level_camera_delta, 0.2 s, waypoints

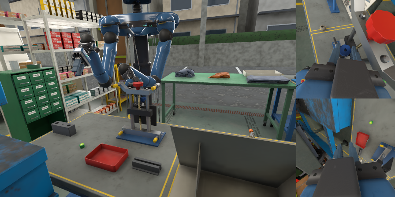R -368 109 814, -10 68 -72, 10 73 68, 22. L -44 269 849, 48 63 -61, -76 -4 -64, 34. Base. Camera 1231, -1 31 95, 100 4 0

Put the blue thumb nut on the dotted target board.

L500504501500500500466 B500500500
